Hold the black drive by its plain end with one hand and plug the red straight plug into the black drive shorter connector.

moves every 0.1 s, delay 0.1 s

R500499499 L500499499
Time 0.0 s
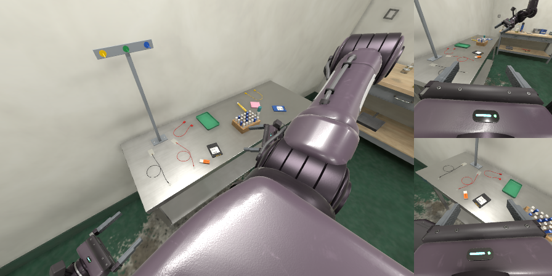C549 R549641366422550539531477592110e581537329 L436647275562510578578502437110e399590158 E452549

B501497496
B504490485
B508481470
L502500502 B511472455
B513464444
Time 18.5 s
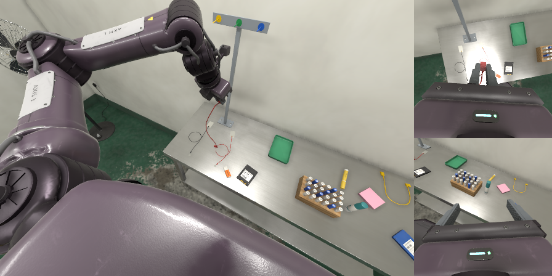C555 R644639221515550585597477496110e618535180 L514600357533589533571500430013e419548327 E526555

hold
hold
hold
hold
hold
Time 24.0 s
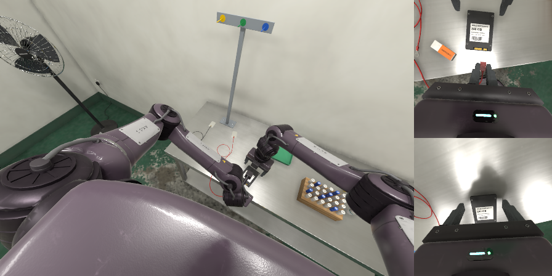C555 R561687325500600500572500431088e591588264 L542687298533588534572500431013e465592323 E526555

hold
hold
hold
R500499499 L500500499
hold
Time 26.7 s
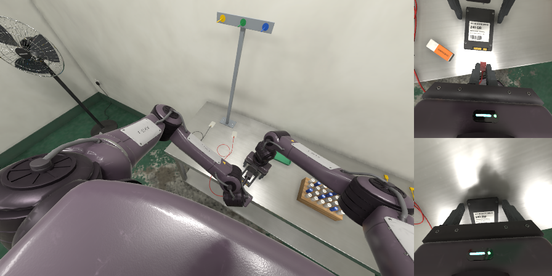C555 R560693324499600499573500431088e589591264 L542690299533588533572500431013e466592322 E526555

L506505504
R500499499501500499460 L504503503
R499499499501500499490
R499500499500500500490
R499500499500500500490
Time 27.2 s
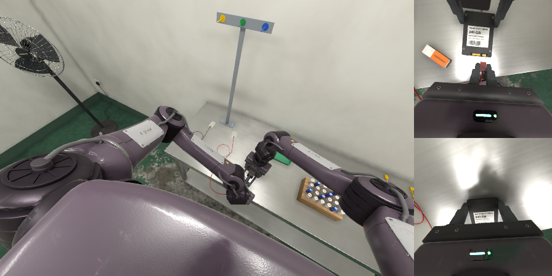C555 R560693324500600500573500431069e590591264 L545692301532588534573500431013e468593321 E526555

hold
hold
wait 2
L499500499500499500500
hold
hold
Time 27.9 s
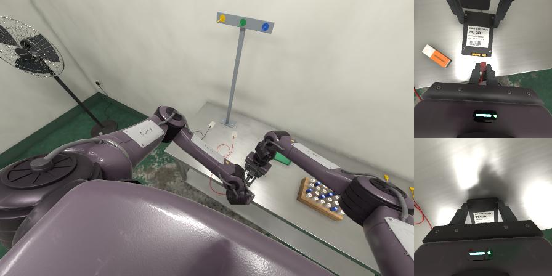C555 R560693324500600500573500431069e589591264 L545692301532588535573500432013e468593321 E526555

hold
L502499502500501500500
L503499504
L503499504500501500500
L503499503
L503499503
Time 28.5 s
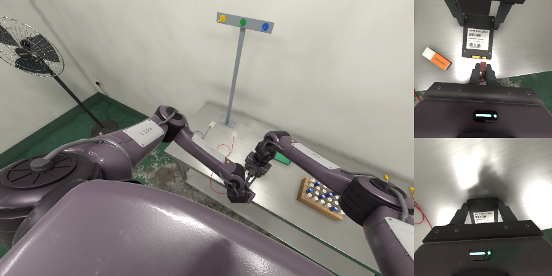C555 R560693324500600500573500431069e589591264 L546692302532588534573500431013e468593321 E526555

L502499502
L502499503501500499500
L503499503
L504499505502500499500
L505499506502500498500
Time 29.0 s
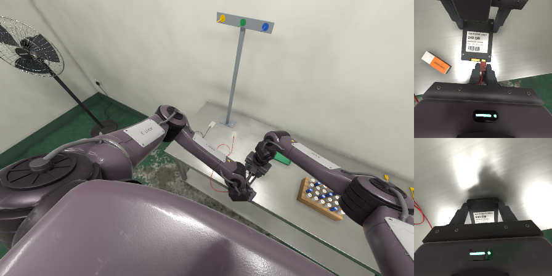C555 R560693324500600500573500431069e590591264 L548692304533588534572500431013e469592322 E526555

L507499508502499497500
L509499511503499497500
R496501496499500501500 L510499512
L510499513
L508499511
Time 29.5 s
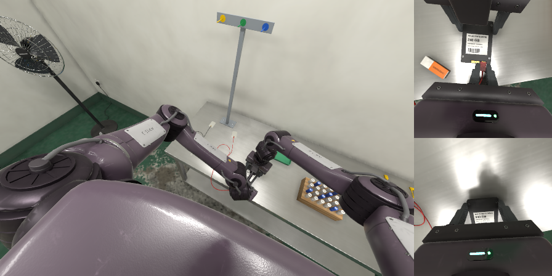C555 R562693325501600501573500431069e590591264 L550692306534587536572500430013e470592322 E526555

hold
hold
L500499503502499499500
L495499497501499500500
L493499494500500500500
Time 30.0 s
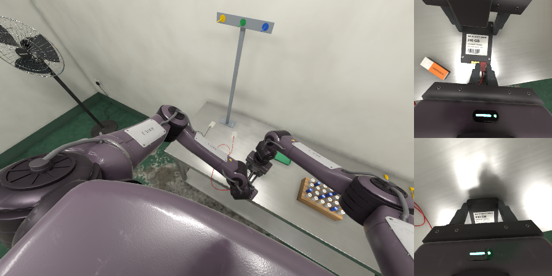C555 R561693325501600501573500431069e590591264 L550692306534587535572500431013e470592321 E526555

L492499493499500501500
R499499498 L494499495
hold
hold
R502499500501500499517 L499499498500500500517
L499499499
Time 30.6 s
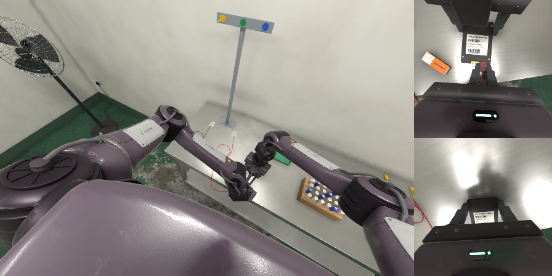C555 R560693323499600499573500431069e589591264 L548692304533588535572500431013e469592321 E526555

R501499500 L499499499
hold
hold
hold
hold
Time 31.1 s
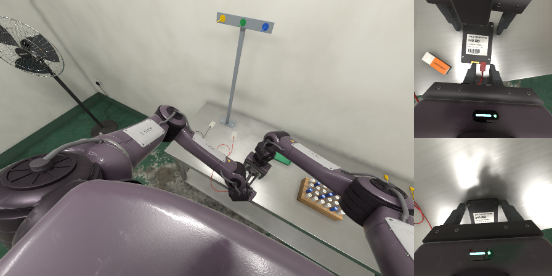C555 R560693323500600500573500431086e590591264 L548692304533588535572500431030e469592322 E526555

hold
hold
hold
R499498498
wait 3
R500495499 L499494499
R501489499 L498487498
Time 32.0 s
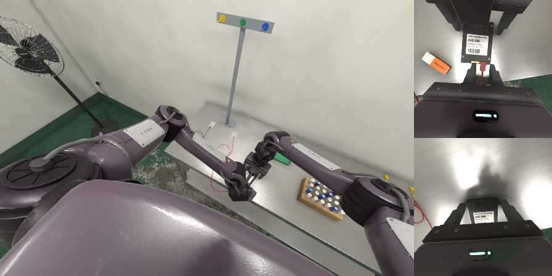C555 R560693323500600500573500431086e590591263 L548692304533588535572500431030e469592322 E526555

R502480499 L495478496
R504473498 L489471493
R508466495 L480465489
R511461492e519479496 L473463485e480496506
R513459490e521468498 L470462483500500501500e482499503
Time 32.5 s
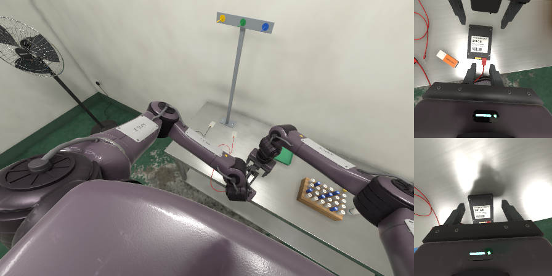C555 R562684323500600500573500431086e596586262 L544681302533588534572500431030e462590324 E526555

R513461490e519462499 L471464483
R510470492e513469499 L476472487
R506480494e507478500 L484481491e500498501
R503490496e502488501 L492491495e504496503
hold
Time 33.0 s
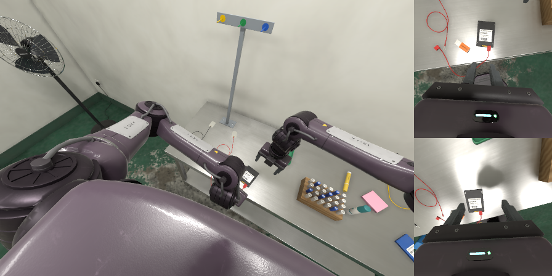C555 R568664319500600500573500431086e606570260 L530662294533588534572500431030e456590325 E526555

L499500499
hold
R499499499
hold
hold
L499499498
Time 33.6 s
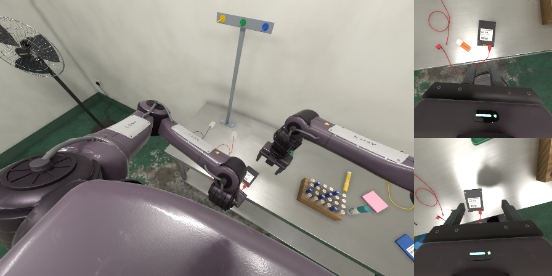C555 R569663318500600500573500431086e606569260 L529662294532588534572500431030e457590325 E526555

hold
hold
L500499498
hold
hold
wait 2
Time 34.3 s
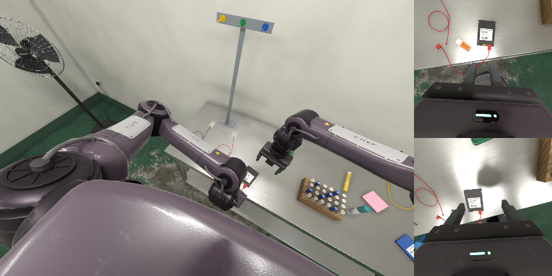C555 R569663318500600500573500431086e606569260 L529662294533588534572500431030e458590325 E526555

hold
hold
hold
hold
hold
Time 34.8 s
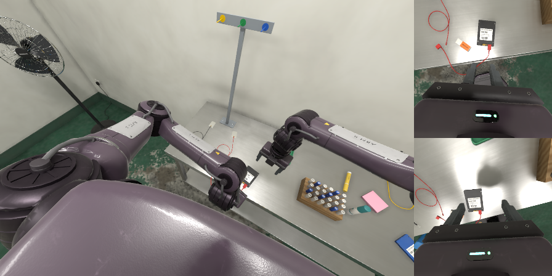C555 R569663318500600500573500431086e606569260 L529662294533588534572500431030e458590325 E526555

done
